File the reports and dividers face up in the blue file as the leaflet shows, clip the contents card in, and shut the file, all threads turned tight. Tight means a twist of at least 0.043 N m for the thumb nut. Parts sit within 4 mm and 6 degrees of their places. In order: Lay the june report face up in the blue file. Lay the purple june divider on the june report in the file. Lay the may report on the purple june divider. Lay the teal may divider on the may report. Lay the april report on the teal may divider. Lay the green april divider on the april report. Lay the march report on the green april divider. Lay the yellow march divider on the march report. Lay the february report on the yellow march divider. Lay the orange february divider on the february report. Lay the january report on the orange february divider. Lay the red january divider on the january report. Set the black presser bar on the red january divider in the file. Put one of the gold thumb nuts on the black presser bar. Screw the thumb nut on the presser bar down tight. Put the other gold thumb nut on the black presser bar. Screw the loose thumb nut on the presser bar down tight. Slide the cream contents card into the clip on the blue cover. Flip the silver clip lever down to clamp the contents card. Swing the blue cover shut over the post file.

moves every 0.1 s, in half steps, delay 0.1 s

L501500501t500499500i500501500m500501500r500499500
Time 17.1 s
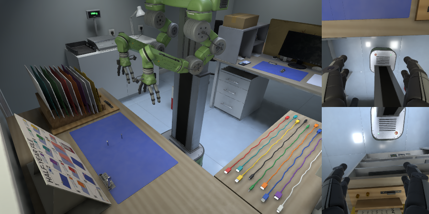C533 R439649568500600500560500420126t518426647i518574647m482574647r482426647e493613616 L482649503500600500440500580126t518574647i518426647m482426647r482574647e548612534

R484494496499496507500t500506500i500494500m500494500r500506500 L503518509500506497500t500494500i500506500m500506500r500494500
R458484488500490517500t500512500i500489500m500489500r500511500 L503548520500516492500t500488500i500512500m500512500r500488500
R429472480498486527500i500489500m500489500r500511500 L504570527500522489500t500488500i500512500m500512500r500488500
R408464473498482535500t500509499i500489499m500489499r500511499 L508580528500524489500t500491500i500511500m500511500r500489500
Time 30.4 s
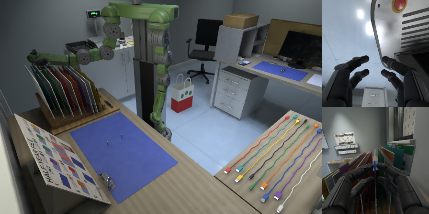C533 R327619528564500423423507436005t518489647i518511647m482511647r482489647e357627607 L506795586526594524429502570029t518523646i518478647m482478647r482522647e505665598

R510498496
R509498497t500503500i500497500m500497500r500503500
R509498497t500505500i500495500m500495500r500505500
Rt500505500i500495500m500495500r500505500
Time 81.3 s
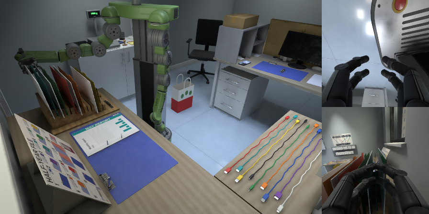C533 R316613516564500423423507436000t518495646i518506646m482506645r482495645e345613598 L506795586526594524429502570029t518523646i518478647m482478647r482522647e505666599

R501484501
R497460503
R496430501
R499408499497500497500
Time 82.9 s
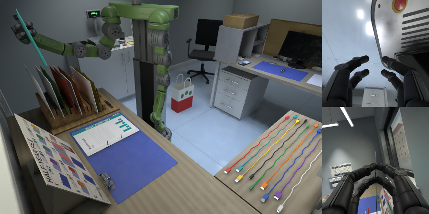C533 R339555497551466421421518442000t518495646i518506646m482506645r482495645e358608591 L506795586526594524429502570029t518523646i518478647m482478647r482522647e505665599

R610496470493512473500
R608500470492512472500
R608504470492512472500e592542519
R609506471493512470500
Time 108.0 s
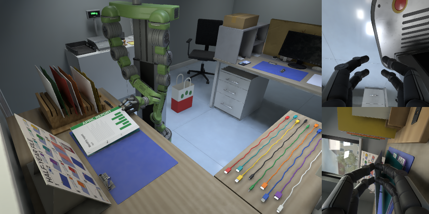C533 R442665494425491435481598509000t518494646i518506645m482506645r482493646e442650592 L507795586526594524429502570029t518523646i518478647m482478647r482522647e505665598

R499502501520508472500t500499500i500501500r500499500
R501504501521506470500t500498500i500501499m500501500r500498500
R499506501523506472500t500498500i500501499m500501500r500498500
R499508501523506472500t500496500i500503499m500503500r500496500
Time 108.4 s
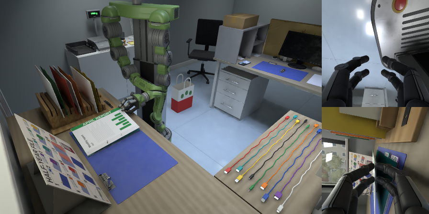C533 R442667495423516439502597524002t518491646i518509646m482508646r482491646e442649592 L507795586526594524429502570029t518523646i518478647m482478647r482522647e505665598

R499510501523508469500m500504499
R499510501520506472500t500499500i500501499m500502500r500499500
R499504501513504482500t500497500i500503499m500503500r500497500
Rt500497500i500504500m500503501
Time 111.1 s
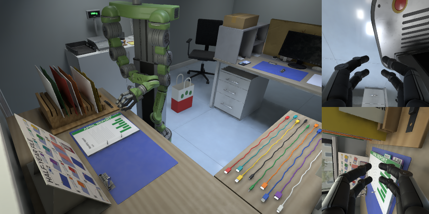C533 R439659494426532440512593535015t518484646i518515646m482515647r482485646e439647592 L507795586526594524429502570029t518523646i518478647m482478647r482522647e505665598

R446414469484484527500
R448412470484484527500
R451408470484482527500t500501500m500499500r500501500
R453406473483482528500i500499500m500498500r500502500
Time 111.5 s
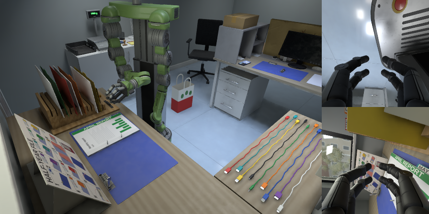C533 R427640486430512429491596525015t518484646i518515646m482515647r482485646e433650595 L507795586526594524429502570029t518523646i518478647m482478647r482522647e505665598

R456406476484482530500t500509497i500487496m500486495r500513495
R459406479484480530500t500502500i500498500m500498500r500502500
R463404480481480530500t500507497i500490496m500490496r500510496
R468406484481480530500t500497501i500504502m500505502r500495502
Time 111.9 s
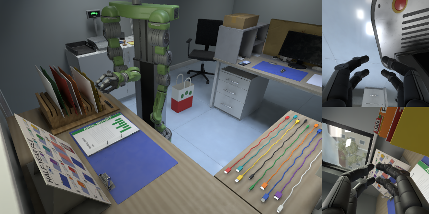C533 R419619480441489420468594511004t518489645i518509645m482508645r482491645e426651596 L507795586526594524429502570029t518523646i518478647m482478647r482522647e504665598

R470408487481480530500t500498501r500496502
R475410489481480530500
R479412493484480530500
R480416497484480530500
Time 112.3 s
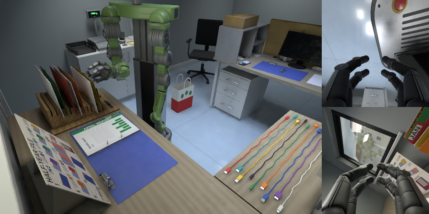C533 R413599477457468415448585494008t518488646i518512646m482512646r482488646e421652597 L507795586526594524429502570029t518523646i518478647m482478647r482522647e505665598

R483418500481480530500
R484422504481480530500
R489426508484480530500
R489432511487480530500
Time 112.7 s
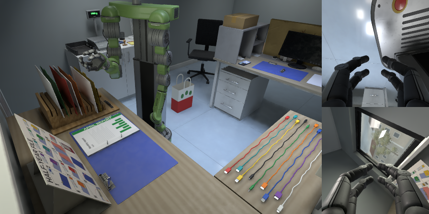C533 R410582477478451416433571476009t518487646i518512646m482512646r482487647e415650596 L507795586526594524429502570029t518523646i518478647m482478647r482522647e505665598

R486438517488478531500r500501500
R480450523491480531500t500502499i500496499m500496499r500505498
R476464527498480530500t500500501i500500501m500501500r500501500
R470478530504482530500t500503499i500495498m500495498r500505498e473428541 Le501500501
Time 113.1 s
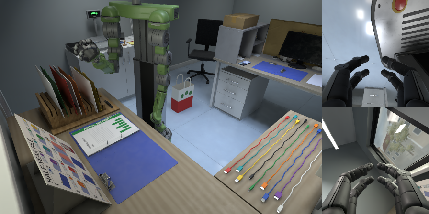C533 R408570480502443418424553462007t518488646i518511646m482511646r482490646e409642599 L506795586526594524429502570029t518523646i518478647m482478647r482522647e504665598

R464486532508482531500t500511495i500485493m500485493r500515493e474450531 Le503500503
R460496534513482533500t500503499i500496499m500498499r500503499e473474518
R456504535514482531500t500506498i500491497m500492497r500509497e470488510
R450512541514482531500t500497502i500504502m500503502r500497502e467498501
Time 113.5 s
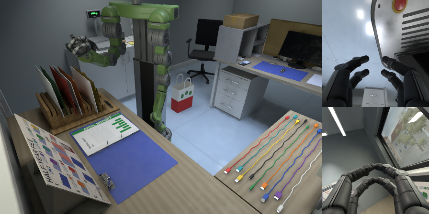C533 R400569486525453416419538455000t518492645i518506644m482507644r482494644e404630606 L506795586526594524429502570029t518523646i518478647m482478647r482522647e505665598

R442518549515482533500i500505502m500503502r500495502e460504494 Le500500497
R432522556514484531500e455510494
R425526563513486527500e451516493 Le500500497
R420530567513488524500e451512498
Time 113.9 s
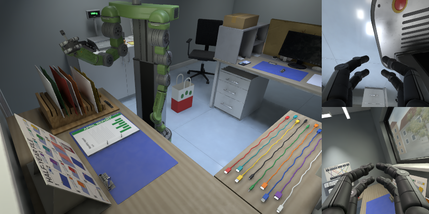C533 R387574497544470416418525448004t518490646i518510646m482510646r482490646e396631606 L507795586526594524429502570029t518523646i518478647m482478647r482522647e505665598

R420530567510492521500
R420530565507494516500
R420530565506496514500
R420528565506496511500
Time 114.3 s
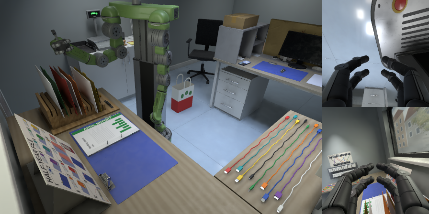C533 R370581511551482416418518446004t518490646i518510646m482510646r482489646e387633608 L506795586526594524429502570029t518523646i518478647m482478647r482522647e505665598

R420530565506496511500
R419530563506496511500
R419530563504498513500
R420530562504498513500
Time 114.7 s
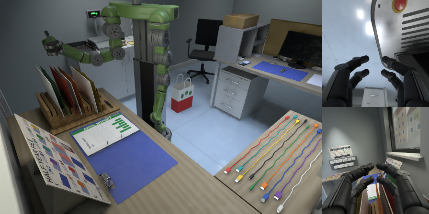C533 R352589525554491416417514445004t518490646i518510646m482510646r482489646e378631611 L506795586526594524429502570029t518523646i518478647m482478647r482522647e505665598

R420534559506496511500
R419542546504494510500
R421554525504492510500
R429566497504490507500
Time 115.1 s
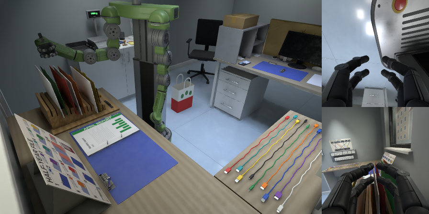C533 R334598536557498418418509443004t518490646i518510646m482510646r482489646e367628613 L506795586526594524429502570029t518523646i518478647m482478647r482522647e505665598

R442574467501490504500
R458572452499490501500
R472560452500492500500
R485540467501494501500
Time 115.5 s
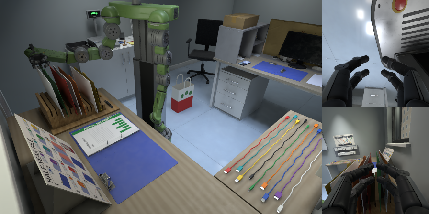C533 R322613530563499423423508437004t518490646i518510646m482510646r482489646e354624608 L506795586526594524429502570029t518523646i518478647m482478647r482522647e505665598

R497516483
hold
R504496501500502500500
R504498501
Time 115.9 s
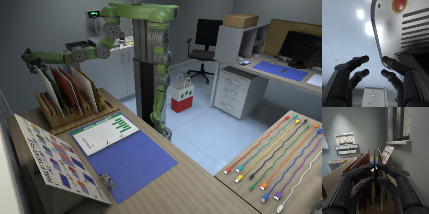C533 R320617527565500424424508435004t518490646i518510646m482510646r482489646e350621605 L506795586526594524429502570029t518523646i518478647m482478647r482522647e505665598

hold
R510498493
R521498485
R527498482499502501500
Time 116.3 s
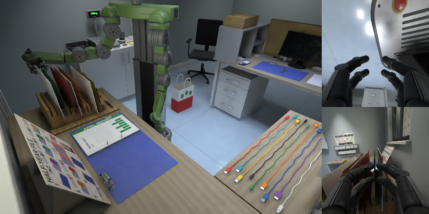C533 R321617526564500424424508436004t518490646i518510646m482510646r482489646e351622605 L506795586526594524429502570029t518523646i518478647m482478647r482522647e505665598

R521496487
R514498494
R509498497
R509498497t500504500i500496500m500496500r500504500
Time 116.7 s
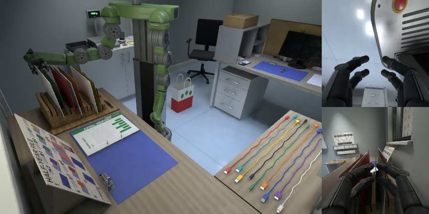C533 R325617523564500423423507436004t518490646i518510646m482510646r482489646e354624604 L506795586526594524429502570029t518523646i518478647m482478647r482522647e505665598

R507498496
Rt500504500i500496500r500504500
Rt500499500i500496500m500501500r500505500
Rt500510495i500486493m500486493r500514493
Rt500520488i500472482m500472483r500527483
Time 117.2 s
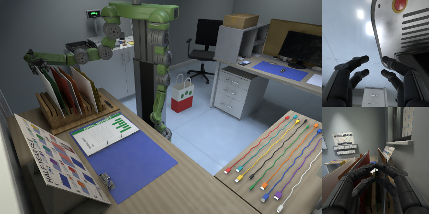C533 R325617523564500423423507436000t518492647i518507647m482508646r482493647e355625604 L506795586526594524429502570029t518523646i518478647m482478647r482522647e505665598

Rt500528482i500463472m500463473r500536472
Rt500526483m500464474r500535474
Rt500525484i500465474m500465475
R506498503r500534475
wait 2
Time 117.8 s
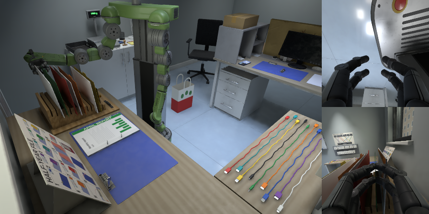C533 R326617523564500423423507436000t518495645i518505645m482506645r482495645e355625604 L506795586526594524429502570029t518523646i518478647m482478647r482522647e505665598

hold
R501472501
R497444503
R496416501499500499500
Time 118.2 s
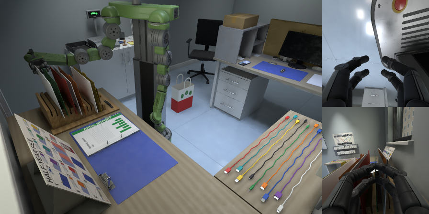C533 R326615523564500423423507436000t518495645i518505645m482506645r482495645e355624604 L506795586526594524429502570029t518523646i518478647m482478647r482522647e505665598

R499402496496500496500
R507396484490500493500
R516396473487500490500
R520396469486502489500e504470482
